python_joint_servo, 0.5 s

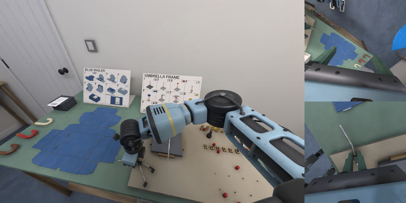R joints 112 11 -105 101 -95 76 26, 415 8 860, 0 0 -100, 90 -43 0, 13. L joints 24 129 22 87 130 -108 12, 370 467 1291, 0 0 -100, 0 100 0, 110. Torso joints 432. Base. Head -12 36. Camera 186 -18 1358, 79 -17 -59, -21 -98 0
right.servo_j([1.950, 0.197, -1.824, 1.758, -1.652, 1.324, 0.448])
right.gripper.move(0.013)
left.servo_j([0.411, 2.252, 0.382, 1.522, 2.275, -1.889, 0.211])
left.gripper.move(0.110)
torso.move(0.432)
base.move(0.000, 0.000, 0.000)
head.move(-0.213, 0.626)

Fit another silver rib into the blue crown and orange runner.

right.servo_j([1.978, 0.133, -1.752, 1.621, -1.570, 1.365, 0.464])
right.gripper.move(0.008)
left.servo_j([0.411, 2.254, 0.383, 1.523, 2.277, -1.889, 0.213])
